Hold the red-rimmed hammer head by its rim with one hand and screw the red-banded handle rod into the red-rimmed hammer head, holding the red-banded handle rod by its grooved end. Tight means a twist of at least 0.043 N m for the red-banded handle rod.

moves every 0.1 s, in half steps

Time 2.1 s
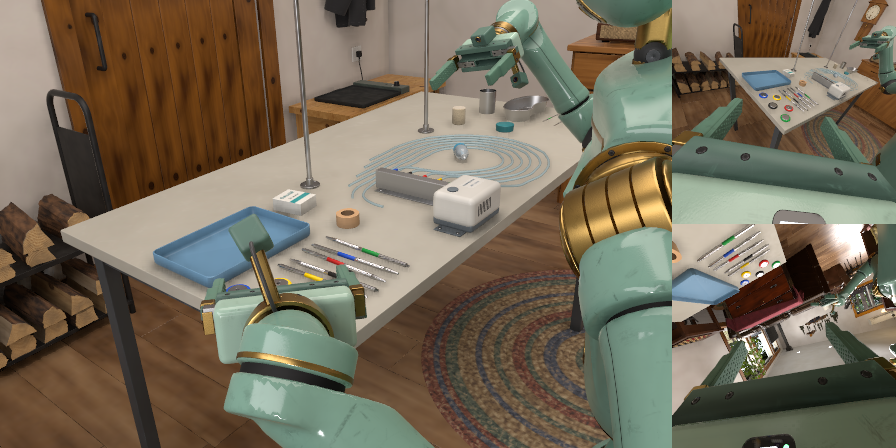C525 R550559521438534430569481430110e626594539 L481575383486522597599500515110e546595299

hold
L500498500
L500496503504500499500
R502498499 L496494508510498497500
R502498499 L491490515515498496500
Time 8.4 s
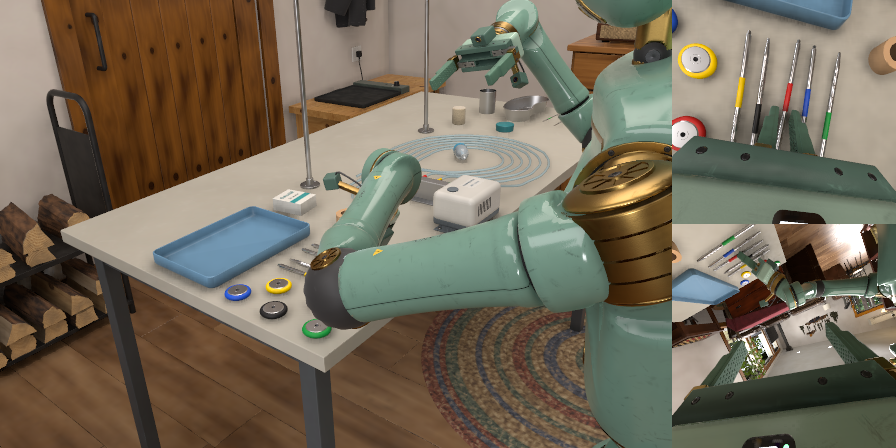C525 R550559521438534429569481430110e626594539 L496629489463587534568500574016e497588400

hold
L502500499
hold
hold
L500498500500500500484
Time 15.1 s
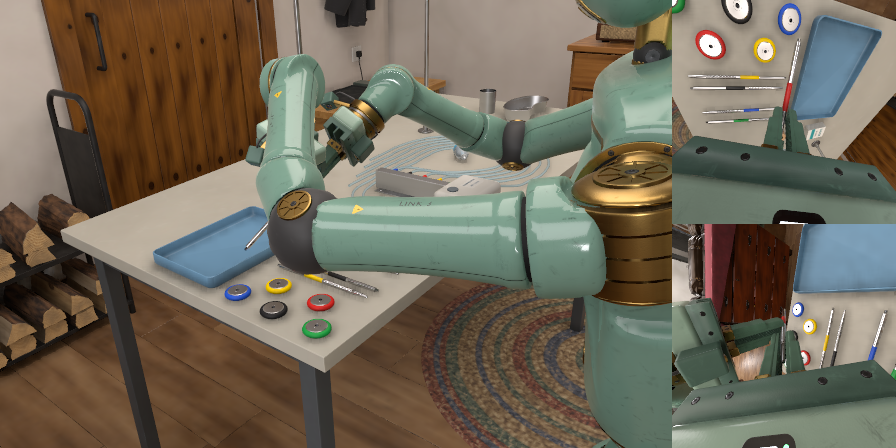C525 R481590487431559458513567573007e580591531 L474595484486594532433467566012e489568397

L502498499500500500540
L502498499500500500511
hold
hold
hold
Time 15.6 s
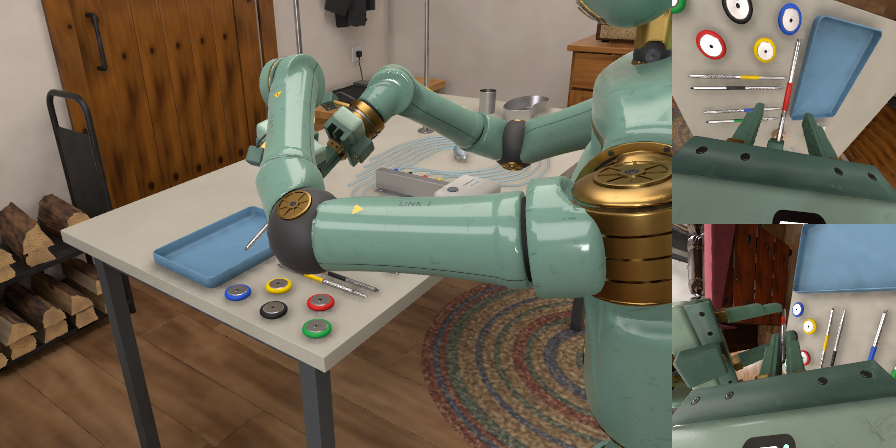C525 R481590487431559458513567574007e580591531 L474595483486594532433467566054e489567397

L499492496
L500484490
R504494502 L499474483
R508492504 L497468477498500501500
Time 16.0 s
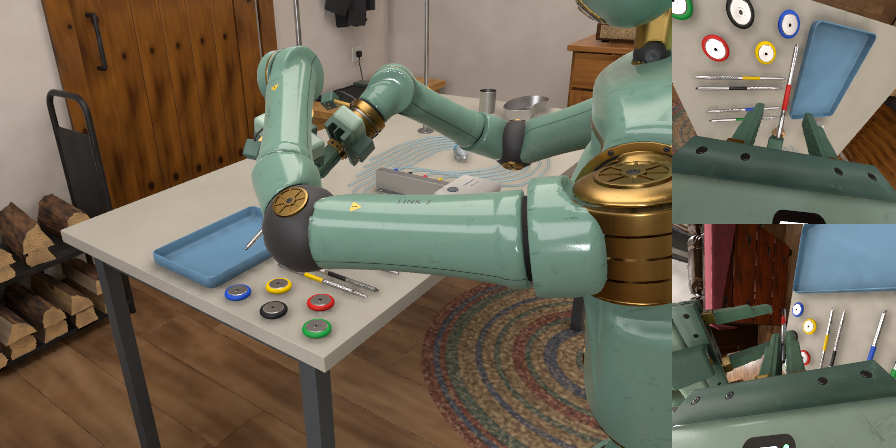C525 R482589487431559459513567574007e580591531 L474591481486594532433467566054e488566396

R517484509498500501500 L501472472496506508500
R528476516497500500500 L507482470494514515500
R540468525494500499500 L514500469491520522500
R547460532493502498500 L520514470489526529500
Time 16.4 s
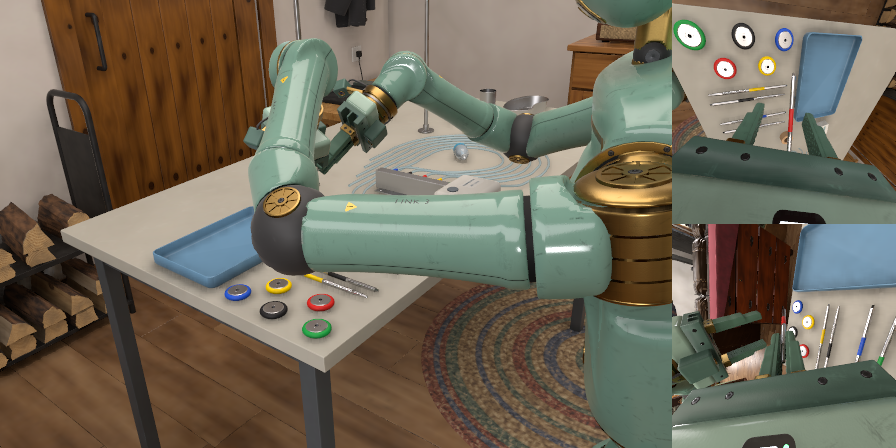C525 R489584492431558457513569571007e584589535 L475589474477593530446462575054e486564391

R552456535493502498500 L520524470486530534500
R552454535493502498500 L522526470487532535500e498524481
R548458533493500498500e533486520 L524526472487532535500e498526481
R543462530495500496500e529488515 L524526472485532537500e499522483
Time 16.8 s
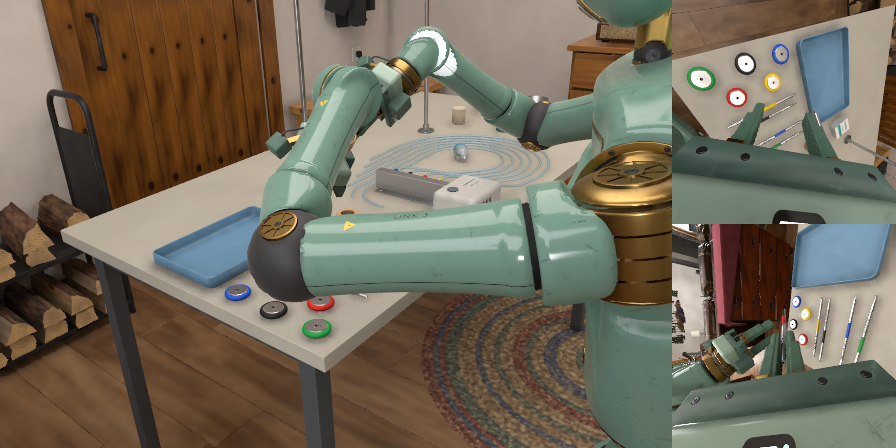C525 R499575500432558455516572568007e593585540 L480595468459587529477460589054e485569386

R531474521496500498500 L522526473484530535500
R520482513 L524526472486530534500
R509490505 L524526472487532535500
L523526474487532535500
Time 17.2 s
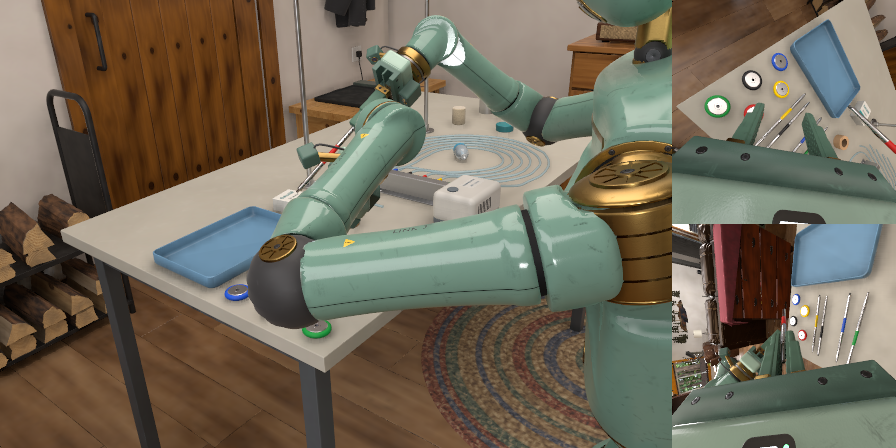C525 R503571502432557454516572567007e596583542 L485600462444577532510468594054e485573381

L523524474487532535500
L525526473486532534500
L525524473486530534500
L524526476487530535500
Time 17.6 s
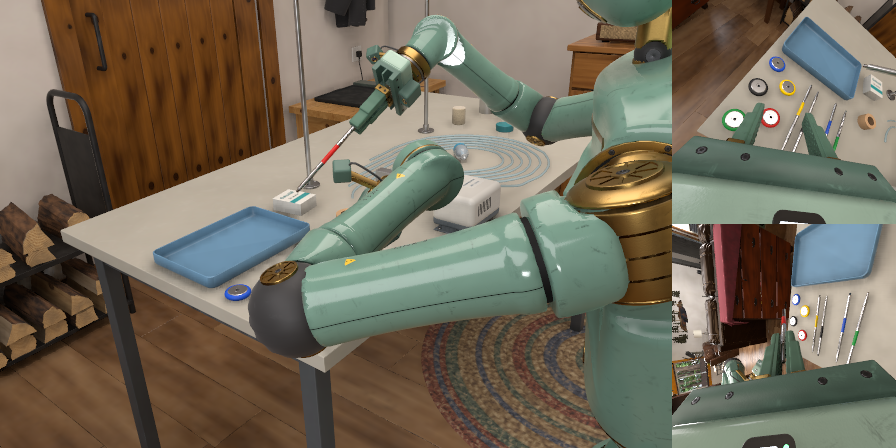C525 R503571503432558454516572567007e596583542 L491606457434564539539484591054e485578376

L521528479487528533500
L517534482491524527500
L507540492493518518500
L500542497496510511500
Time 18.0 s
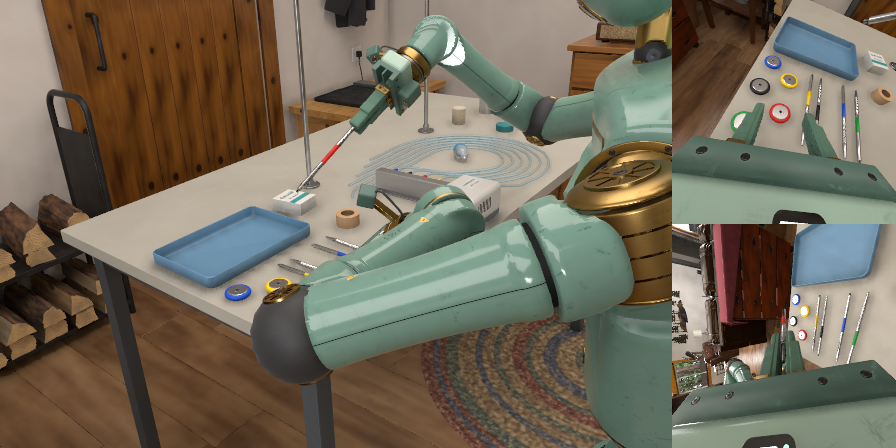C525 R503571502432558455516572567007e596583542 L493614454431555546555499584054e486582372

L497534502
L497522502498502501500
L498510501
hold
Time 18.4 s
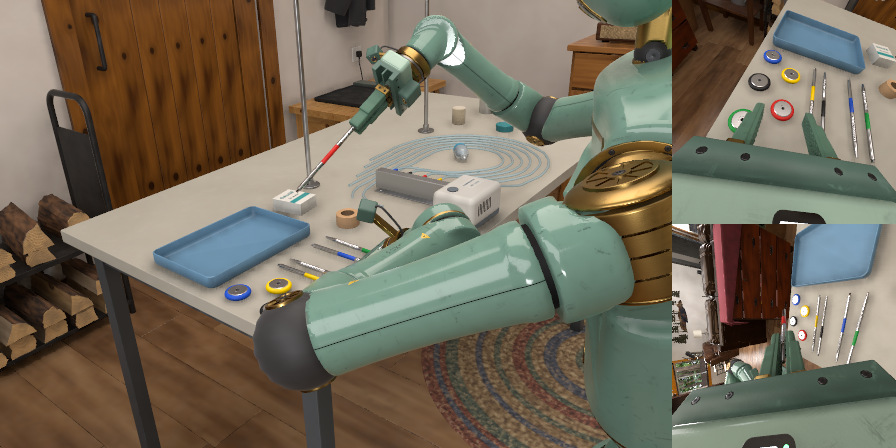C525 R503571502432558455516572567007e596583542 L493618454431555547556500583054e487584371

hold
L495504504
L487510510
L478518517
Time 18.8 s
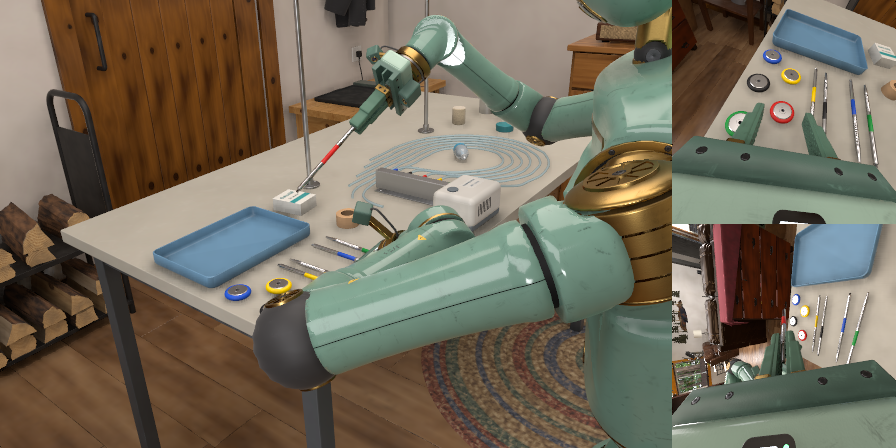C525 R503572502432558455516572567007e596583542 L491620456431555547556500583054e486584371

L473524521
L475526520
L479524516
L487522510e499498506
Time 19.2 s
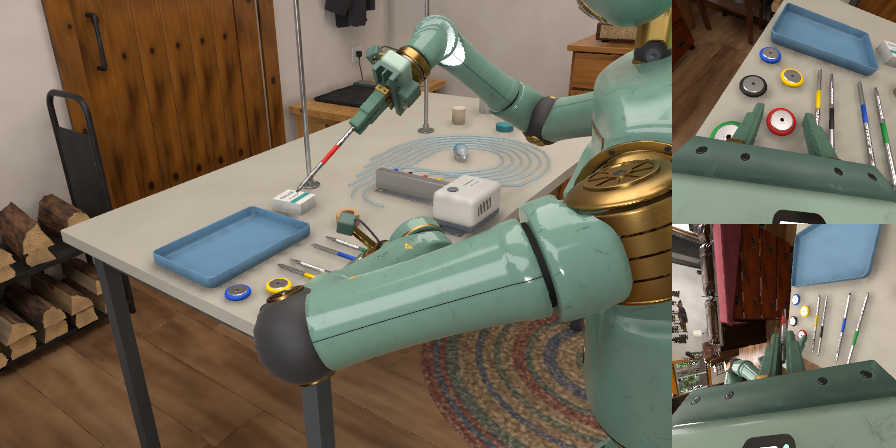C525 R503572503432558455516572567007e596583542 L485626460430555547556501583054e487583373

L494518505e498500504
L497512502e501502502
L498508501e500502500
hold
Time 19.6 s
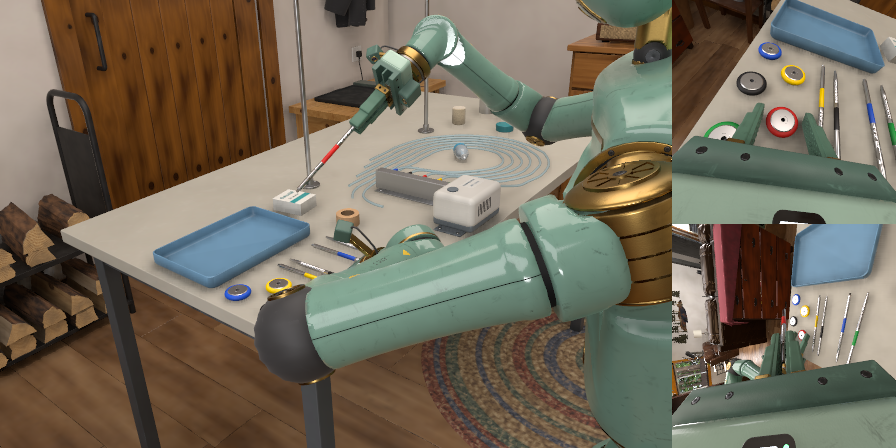C525 R503572502432558455516572567007e596583542 L484629461431555547556500583054e487584373

hold
hold
hold
L502498499500500500460
L502498499500500500460
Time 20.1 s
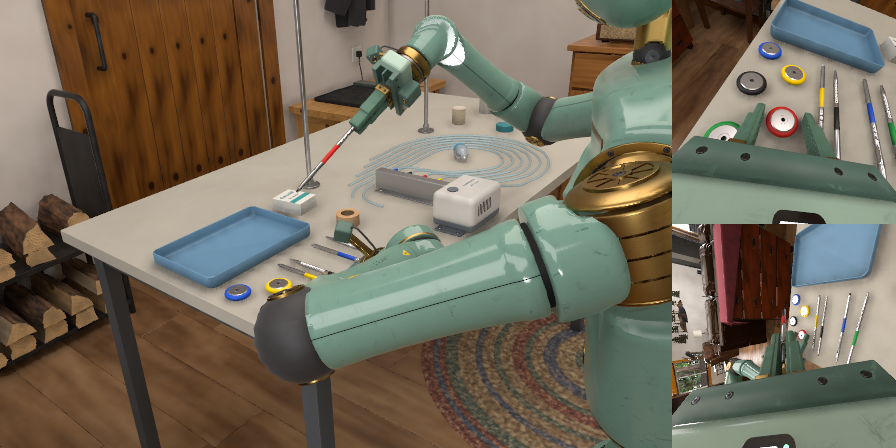C525 R503572503432558455516572567007e596584542 L484629461431555547556500583044e486584373

L502498499501500502460
L500500500501500502490
L500494500500500500490
L502484499500500500490
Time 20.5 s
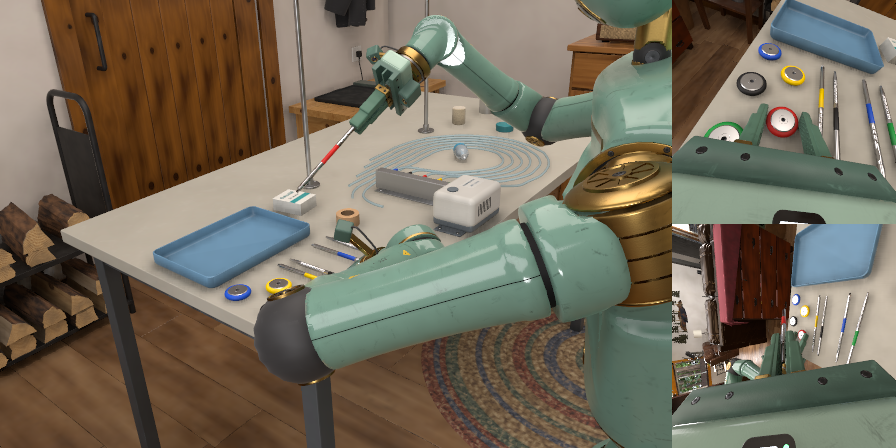C525 R503572503432558455516572567007e596584542 L484628461430554547556500583044e486584373

L500470500
L500454500
L496446505495498506500
L490448513489498516500
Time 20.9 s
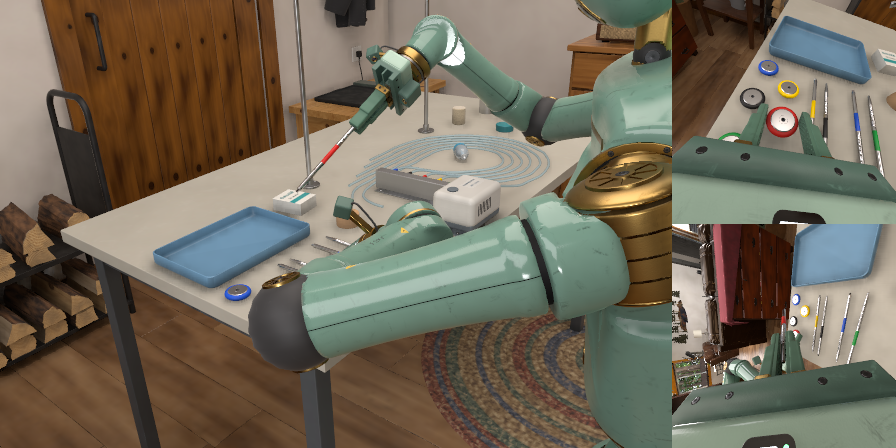C525 R503571502432558455516572567007e596584542 L484618461428553545556504583044e485580374

L481454525484500525500
L476460531477500533500
L472464536474500538500
L472468539473500541500
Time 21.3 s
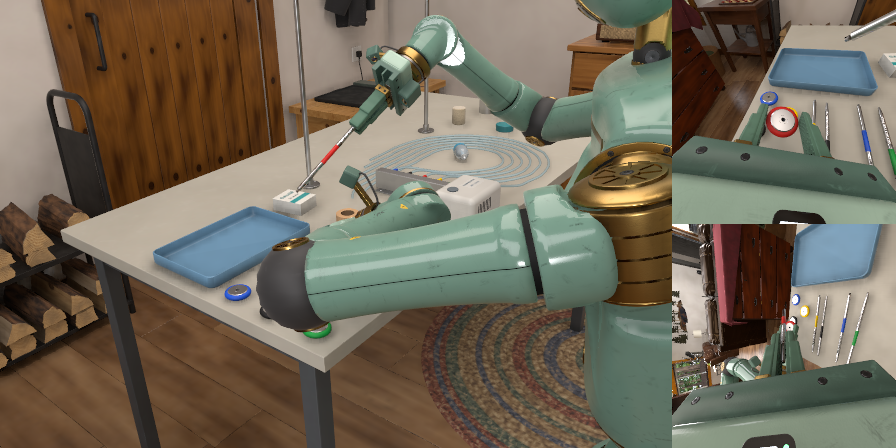C525 R503572503432558455516572567007e596584542 L478610469416540537551533580044e486577385

L472468539475500542500e515476559
L472468539472500542500
L472466539472500542500
L475468540475500540500
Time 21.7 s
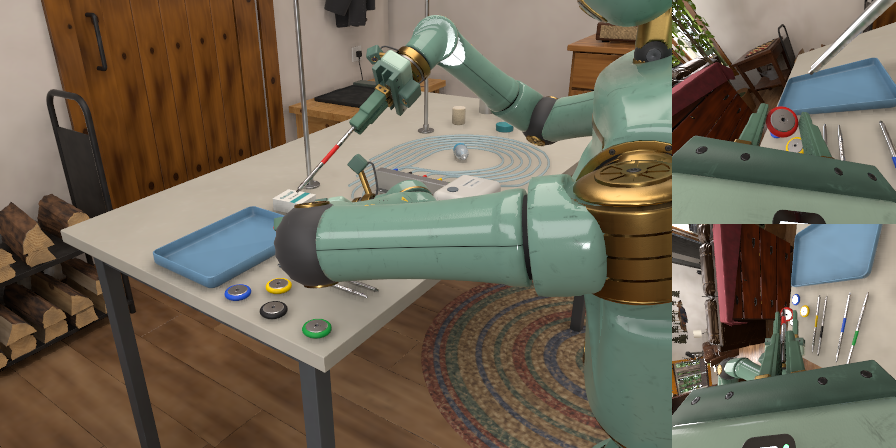C525 R503572503432558455516572567007e596583542 L471603478406519530535563570044e490572398

L484468538477502533500
L494470532482502526500
L505472526489500519500
L515476519
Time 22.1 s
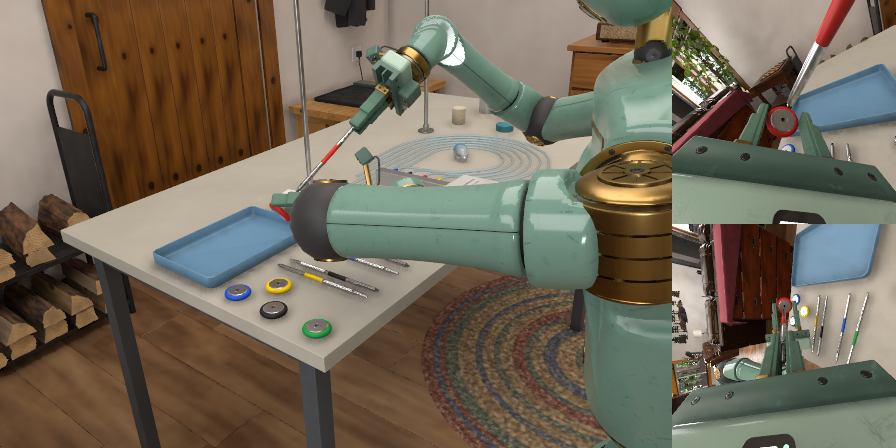C525 R503572503432558455516572567007e596583542 L471597485404505529523576561044e494569406

L518480514498500501500
L515488509
L508492504
hold
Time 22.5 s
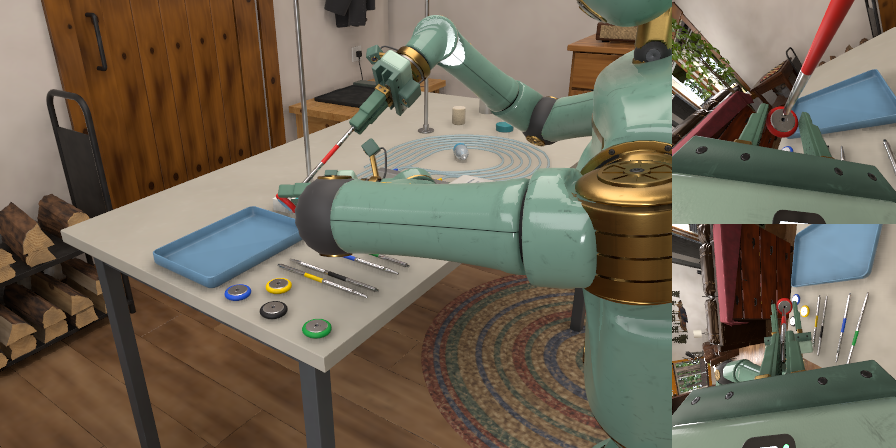C525 R503572503432558455516572567007e596583542 L473595487404506529523576561044e495568409

L502498499
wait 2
R498500497
R494504495
R489506496499500498500
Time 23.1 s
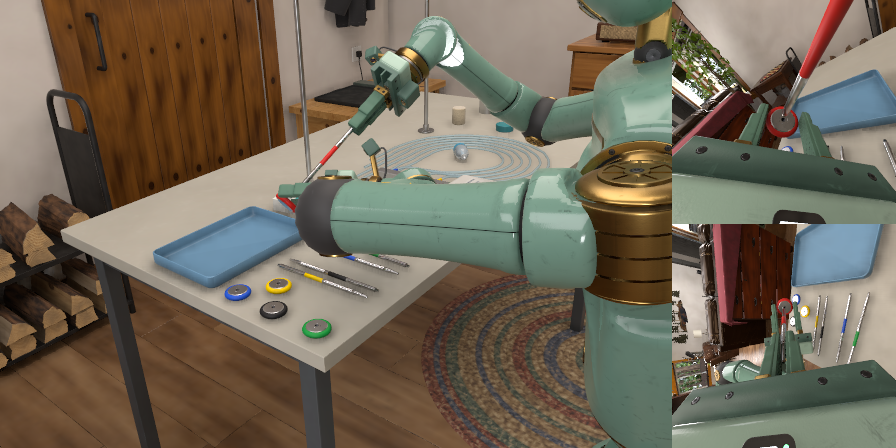C525 R502572502432558454516572567007e595584542 L473595487404506529523576561044e495568409

R489506496
R491504495502500499500
R491504495
R492502493
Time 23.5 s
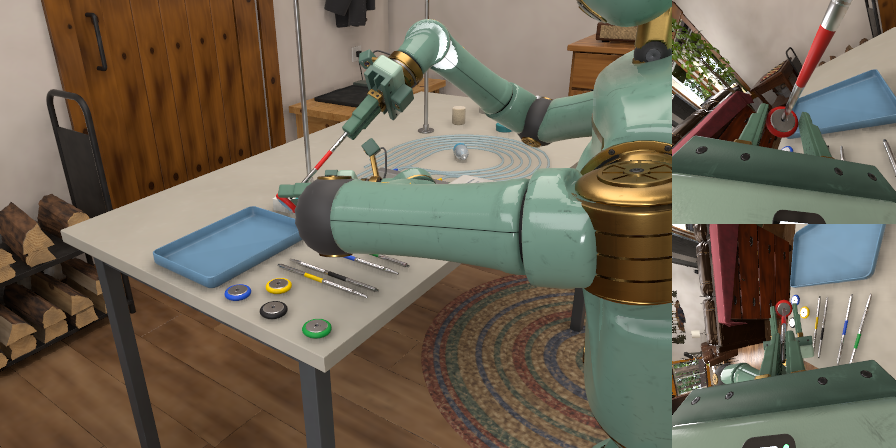C525 R499574501433559455517572567007e593584541 L473595487404506529523576561044e495568409

R495502496
R498502497
R498502497495504496500
R498500497469528479500
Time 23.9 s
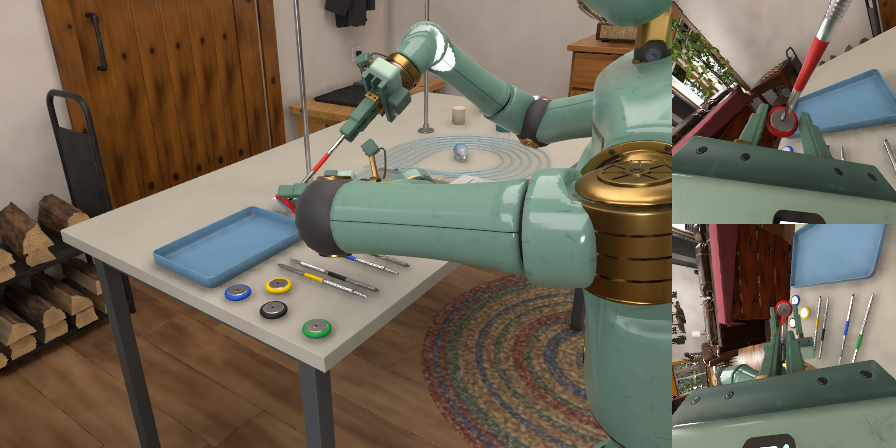C525 R499574501433559454519573566007e592584540 L473595486404506529523576561044e495568408

R499500496441552460500
R499500496429562454500e482524483 L503496500500502503500
R500500497425564452500
R500500497424564450500
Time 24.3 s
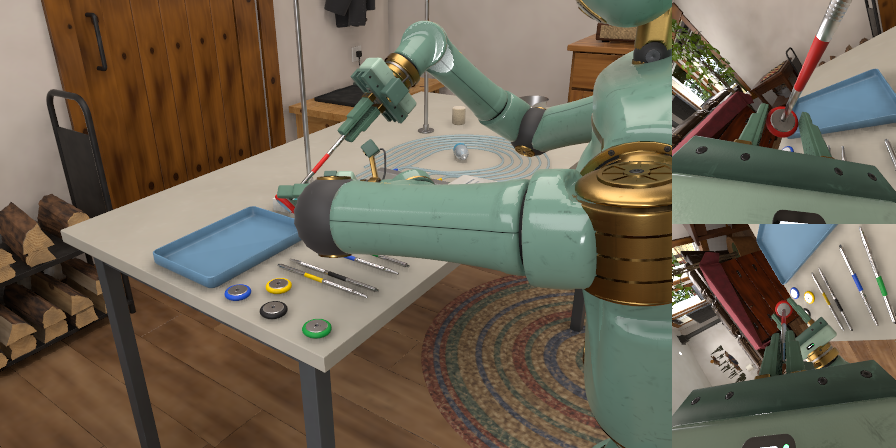C525 R498574501433559455562578509007e589588538 L473595486404505529523576561044e495568408

R500500497425564449500e479522479
R499500496425564449500
R499502496425566449500
R499502496425564449500e478524474
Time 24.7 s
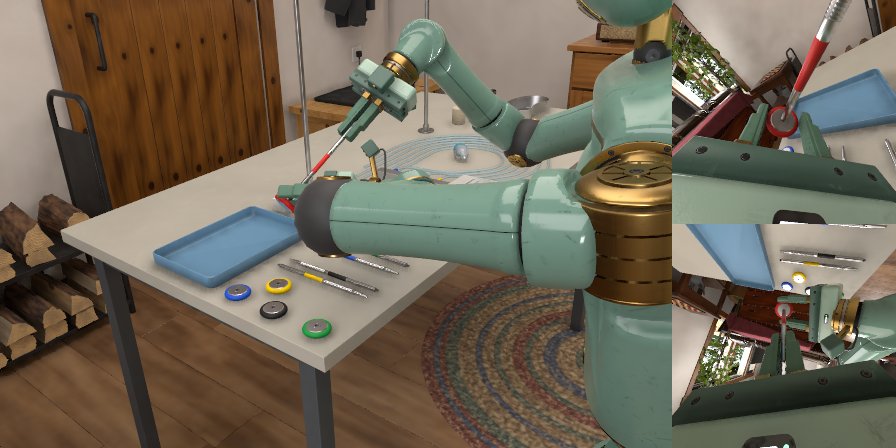C525 R498574501434560455572535440007e585592534 L473595486404505529523576561044e495568408

R500502497425564452500
R499502496427564451500
R499500496425564449500
R499500496424564450500e488512484
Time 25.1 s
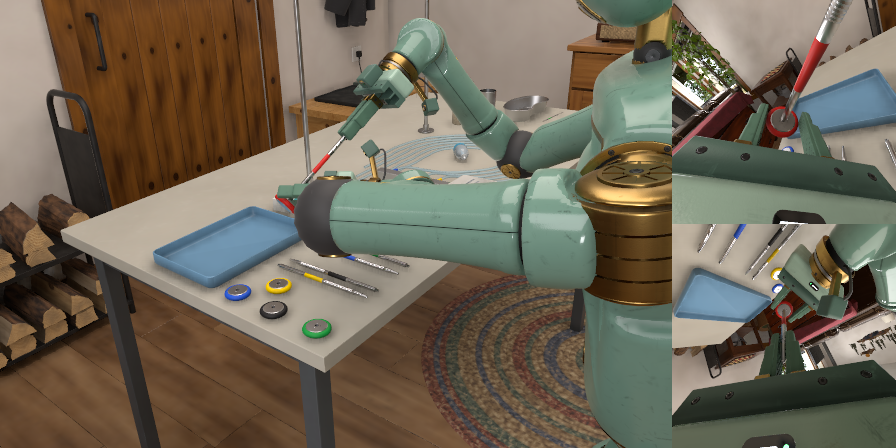C525 R498574501434560455534470411007e581596529 L473595486404505529523576561044e495568408

R500502497424564450500e498506494
R500502497425564449500e500502500
R500500497425564449500e500500500
R500500497425564449500e499502498
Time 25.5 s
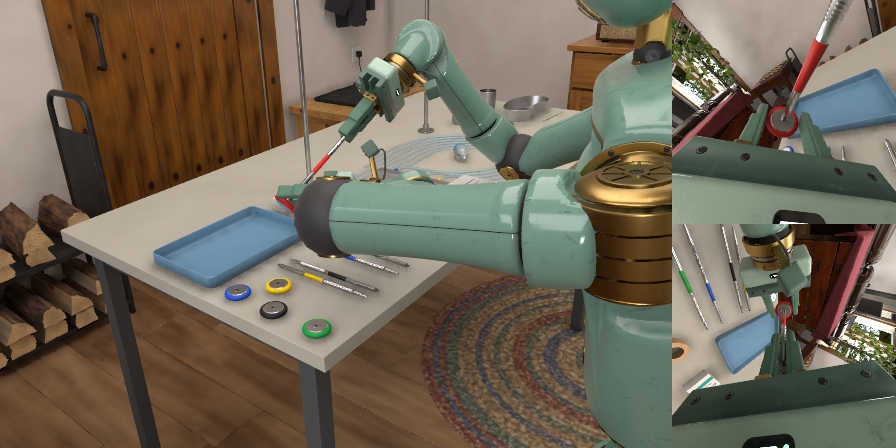C525 R498574501434559454473424441007e581597528 L472595486404505529523576561044e495568408

R500502497425564449500e496504495
R500502497427564448500e496504495
R500502497427564448500e498502497
R502502496425566449500e503500500
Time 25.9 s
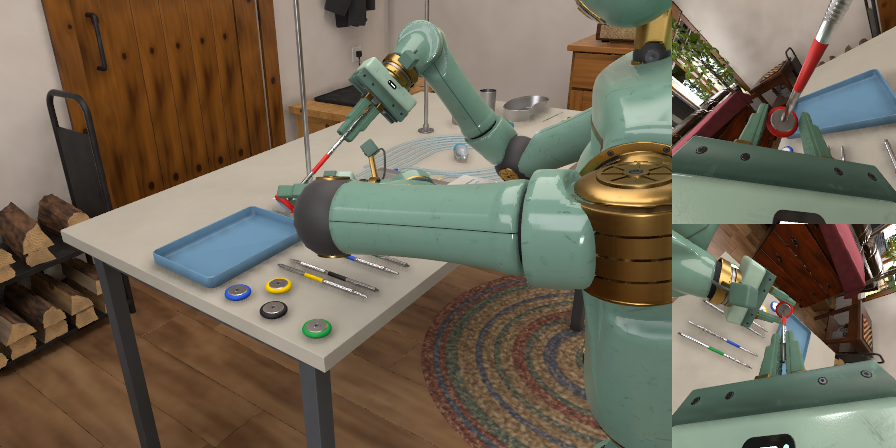C525 R498574501434558453430429510007e581598527 L472595486404506529523576561044e495568408

R502502496425566449500e503500500
R500500497427564448500e498500497
R499502496427564448500e497498500
R501502494427564448500e498498501
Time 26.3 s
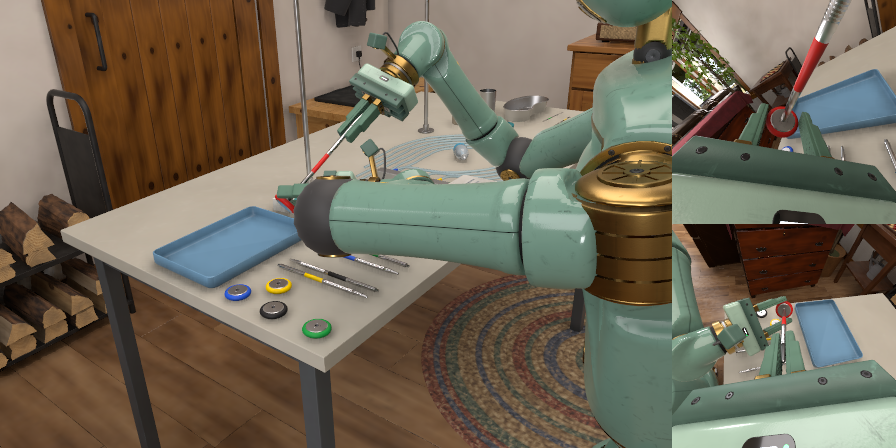C525 R498574501433558454434481572007e581598527 L472595486404506529523576561044e495568408

R502502496427564448500
R502500496425564449500
R501500494431558452500
R503498498457536470500
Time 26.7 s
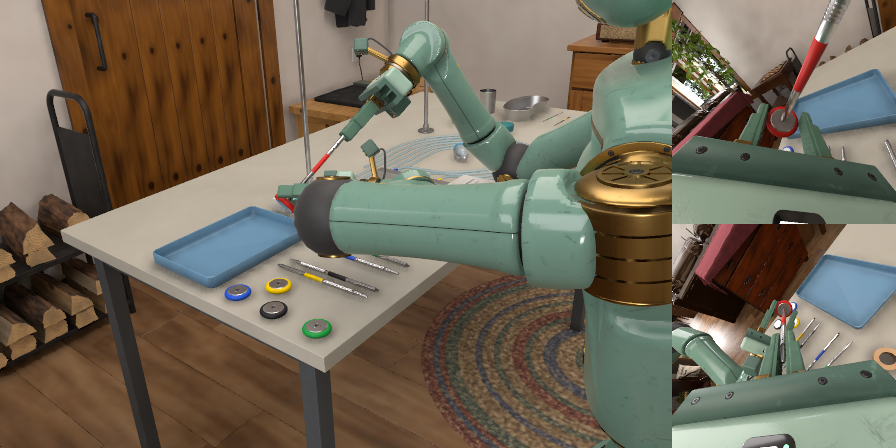C525 R498574501433558455479544588007e578600524 L473595486404506529523576561044e495568408

R506496501483512488500
R506496501
L502498499500500500500
hold
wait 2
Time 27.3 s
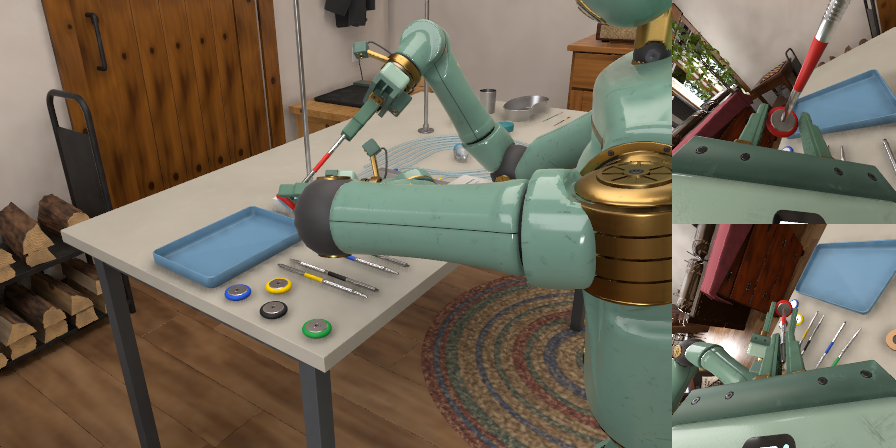C525 R499574501433558454486551585007e578600523 L473594486405505529523576561044e495568408

R500500497500500500511
hold
hold
hold
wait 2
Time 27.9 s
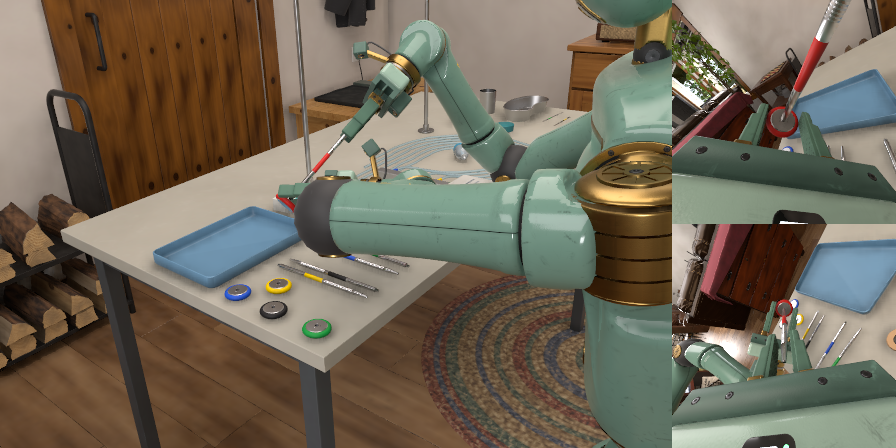C525 R499574501433558454486551585018e578600523 L473595486404505529523576561044e495568408

R500496500506494501500
R500498500530472520500
R499498498559448540500
R500500497571438549500
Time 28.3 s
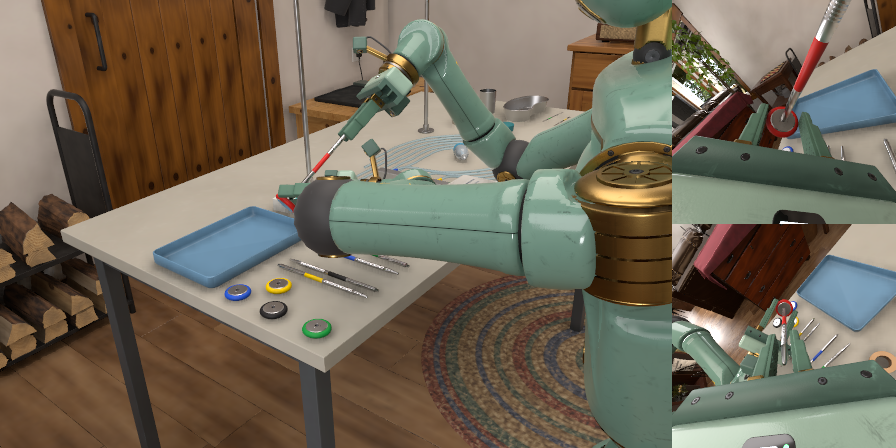C525 R498574501434559454462526589018e579598526 L473595486405505529523576561044e495568408

R500498497572436551500
R500500497572434551500e519484521
R500500500572436551500
R500498500572436551500
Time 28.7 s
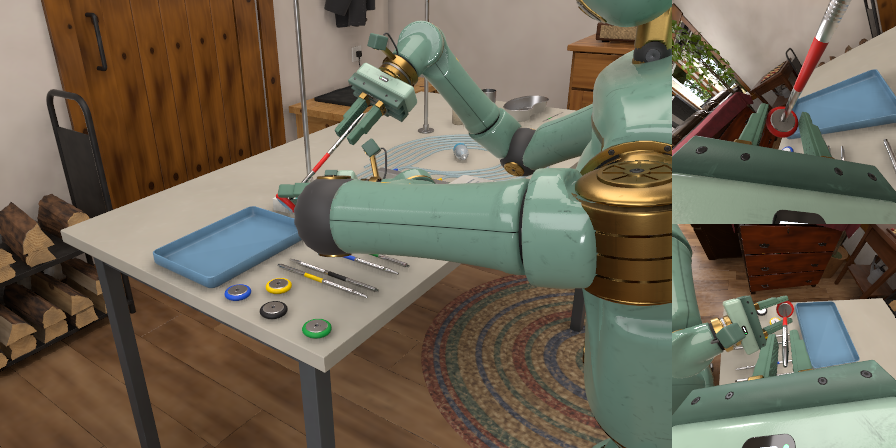C525 R498575501434559454426461555018e584594531 L473595486404505529523576561044e495568408

R499498498573436549500
R499500498575436551500
R502500499572436551500
R502500499572436551500e514484515
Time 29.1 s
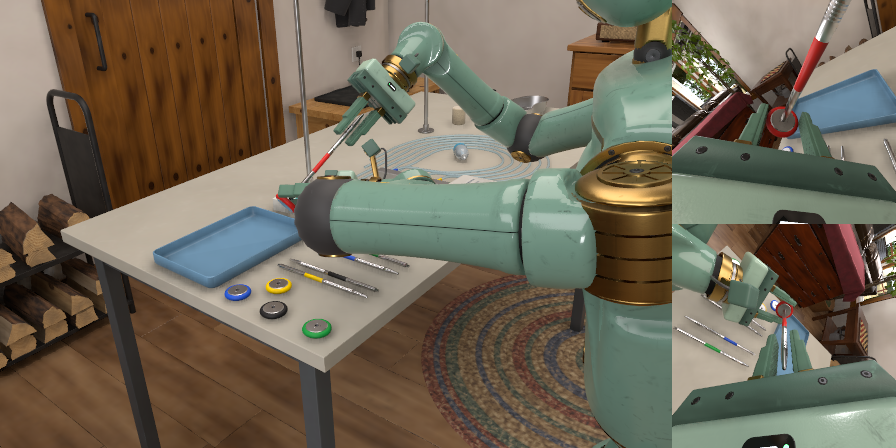C525 R498575500434559454440422485018e588589536 L473595486405505529523576561044e495568408

R499498498572436551500
R499500498573436549500
R500500497573436549500
R500500497572436551500
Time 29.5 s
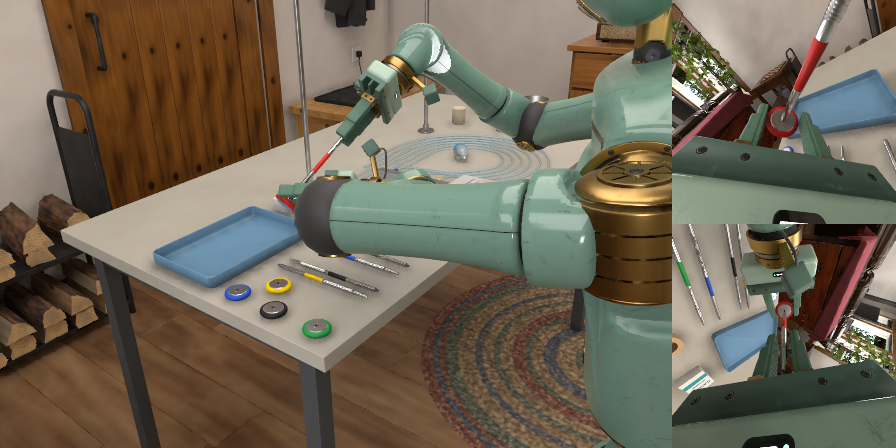C525 R497575500434560454493434425018e591584540 L473595486404505529523576561044e495568408

R499498498572436551500
R499498498573436549500
R500500500573436549500
R500500497573434549500e505488506
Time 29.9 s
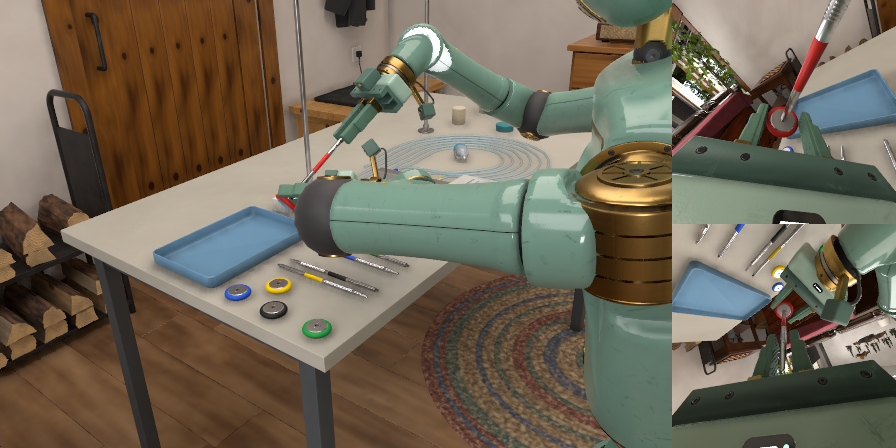C525 R497576500434559454550490414018e593580542 L473595486404505529523576561044e495568408

R500498497572434551500
R499500498571436549500
R500500500573436549500
R499498498573436549500
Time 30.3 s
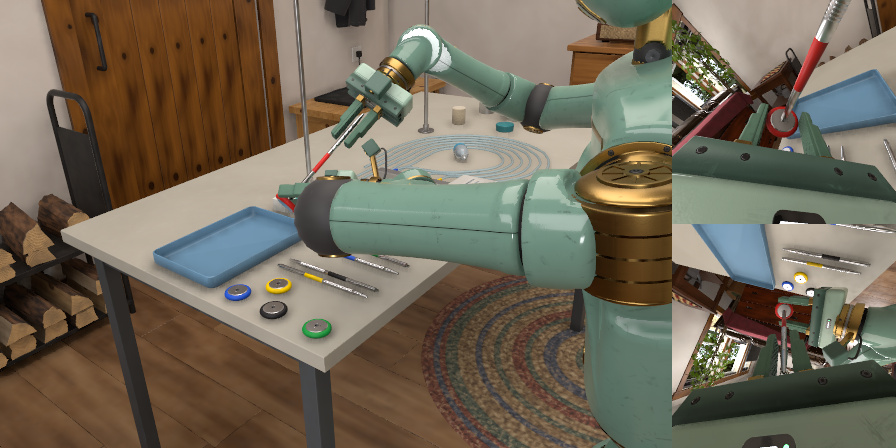C525 R496576500434559454575553460018e594577544 L473595486404505529523576561044e495568408

R500500497573434549500
R500500497573436549500
R500500497573436549500
R499500498573434549500
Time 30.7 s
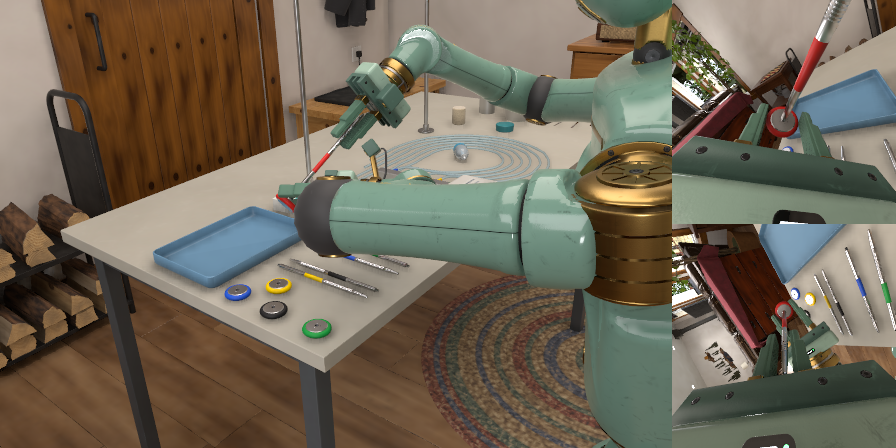C525 R496576499434559454550581532018e595573545 L473595486404505529523576561044e495568408

R499500498568440546500
R500498500542462528500
R502498499
R502500499501498502500
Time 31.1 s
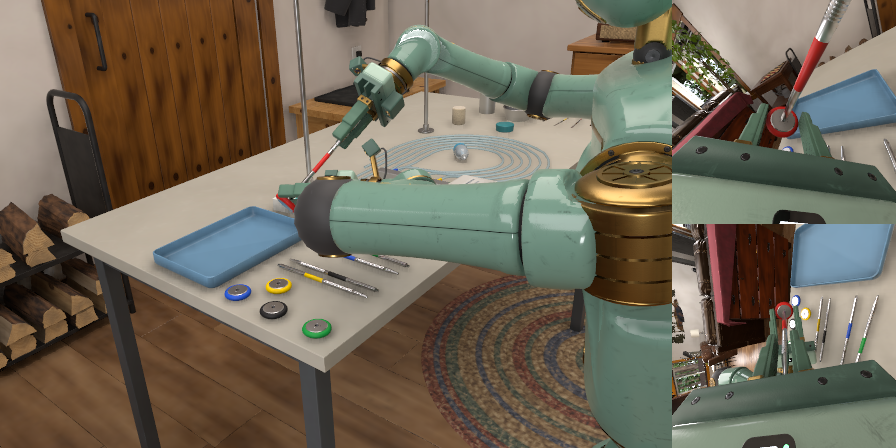C525 R496576499434559454517572567018e596572545 L473595486404505529523576561044e495568408

hold
R502498499
R502498499500502500482
hold
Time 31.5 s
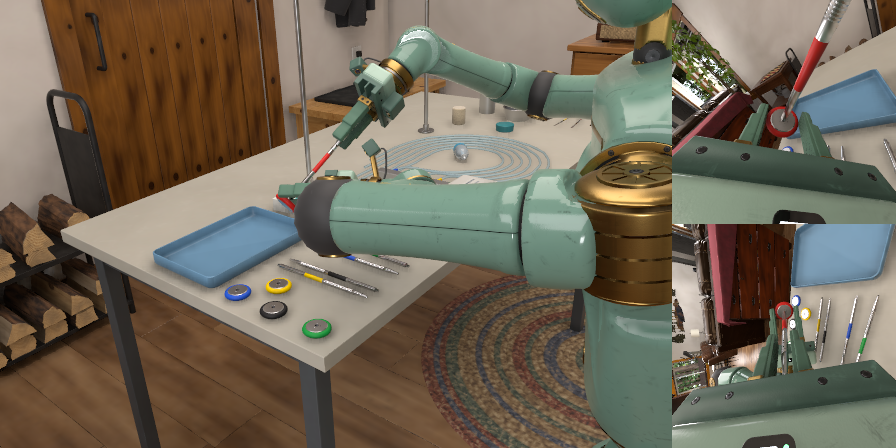C525 R496576499434559454517572567013e596572545 L473595486404505529523576561044e495568408

R502498499500500500500
hold
R502498499495504496500
R502498499469526479500
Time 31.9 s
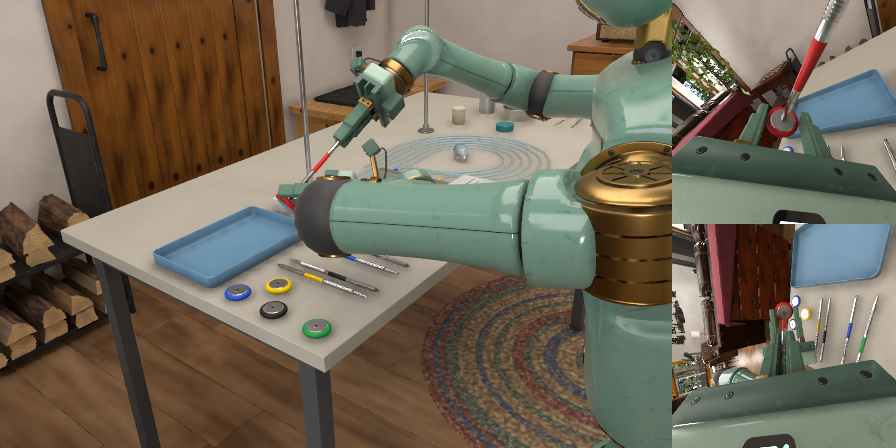C525 R496576499434559454519573566007e596572545 L473595486404505529523576561044e495568408

R502498499441552460500
R500500497428562452500
R500500497427564451500e492522493
R502498499427564451500
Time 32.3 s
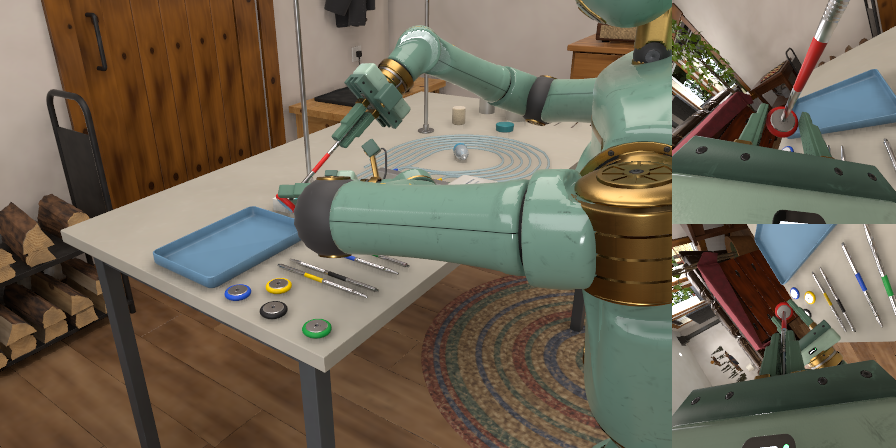C525 R496576499434560455563577508007e594575544 L473595486404505529523576561044e495568408

R502498499425564452500
R502498499428564452500
R500498497428564452500
R500498497425564452500
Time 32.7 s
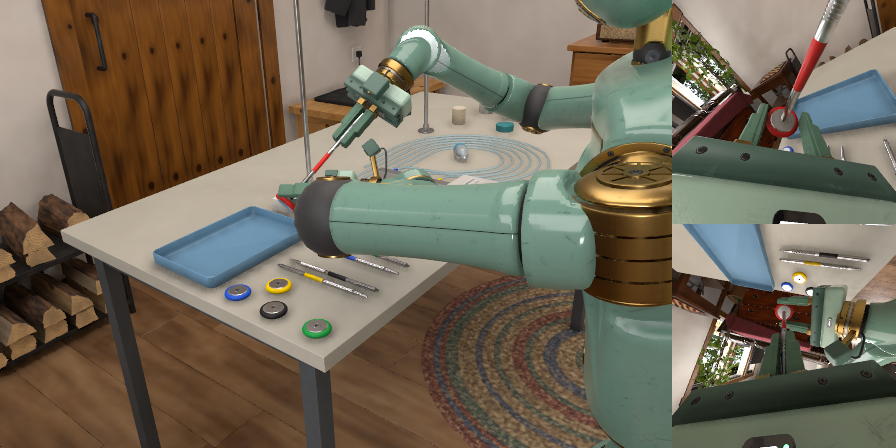C525 R496576499434560455572534440007e593578543 L473594486404505529523576561044e495568408

R502500499425564452500
R502498499428564452500
R500498497427564451500e489524486
R500498497427566451500
